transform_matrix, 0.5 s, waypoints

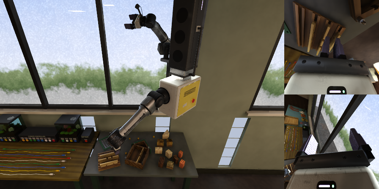R 400 175 1212, 90 44 -1, 36 -72 59, 94. L 299 451 125, 0 0 -100, -98 18 0, 15. Base. Camera -566 891 1189, 67 -59 -44, -66 -75 0
right matrix: -0.253 0.364 0.896 0.400 0.536 -0.718 0.443 0.175 0.805 0.593 -0.013 1.212; gripper: 0.094
left matrix: -0.177 -0.984 -0.002 0.299 -0.984 0.177 -0.003 0.451 0.003 0.001 -1.000 0.125; gripper: 0.015
base: 0.000 0.000 0.000

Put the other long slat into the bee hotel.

left matrix: -0.418 -0.908 -0.001 0.347 -0.908 0.418 0.001 0.517 -0.001 0.002 -1.000 0.092
